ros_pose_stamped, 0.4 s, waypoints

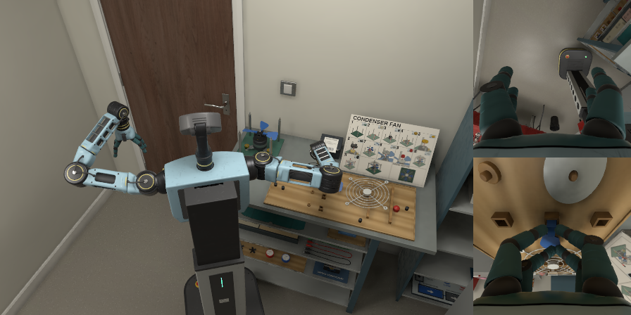R 184 -619 48, -19 -33 -92, 87 -50 0, 9, tips 19 -13 130, 19 12 130, -19 11 130, -19 0 127. L 339 321 314, 0 0 -100, 0 -100 0, 112, tips 19 66 131, 19 -66 131, -19 -66 131, -19 66 131. Base. Camera -1017 34 1457, 72 -11 -69, -18 -98 -4
right_pose: {position: {x: 0.1837, y: -0.6189, z: 0.0484}, orientation: {x: 0.848, y: 0.492, z: -0.169, w: 0.097}}
right_gripper: {position: 0.0088}
right_thumb: {thumb_x: 0.0187, thumb_y: -0.0134, thumb_z: 0.1300}
right_index: {index_x: 0.0186, index_y: 0.0116, index_z: 0.1303}
right_middle: {middle_x: -0.0186, middle_y: 0.0108, middle_z: 0.1298}
right_ring: {ring_x: -0.0186, ring_y: 0.0000, ring_z: 0.1274}
left_pose: {position: {x: 0.3394, y: 0.3206, z: 0.3138}, orientation: {x: -1.000, y: 0.000, z: 0.001, w: 0.001}}
left_gripper: {position: 0.1117}
left_thumb: {thumb_x: 0.0186, thumb_y: 0.0661, thumb_z: 0.1311}
left_index: {index_x: 0.0186, index_y: -0.0661, index_z: 0.1310}
left_middle: {middle_x: -0.0186, middle_y: -0.0661, middle_z: 0.1310}
left_ring: {ring_x: -0.0186, ring_y: 0.0661, ring_z: 0.1310}
base: {forward: 0.0000, left: 0.0000, turn_left: 0.000}

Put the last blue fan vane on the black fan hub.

right_pose: {position: {x: 0.1839, y: -0.6179, z: 0.0787}, orientation: {x: 0.849, y: 0.492, z: -0.169, w: 0.097}}
right_gripper: {position: 0.0000}
right_thumb: {thumb_x: 0.0187, thumb_y: -0.0120, thumb_z: 0.1300}
right_index: {index_x: 0.0186, index_y: 0.0097, index_z: 0.1293}
right_middle: {middle_x: -0.0186, middle_y: 0.0092, middle_z: 0.1289}
right_ring: {ring_x: -0.0186, ring_y: -0.0019, ring_z: 0.1287}
left_pose: {position: {x: 0.3389, y: 0.3212, z: 0.3137}, orientation: {x: -1.000, y: 0.000, z: 0.001, w: 0.000}}
base: {forward: 0.0000, left: 0.0001, turn_left: 0.000}
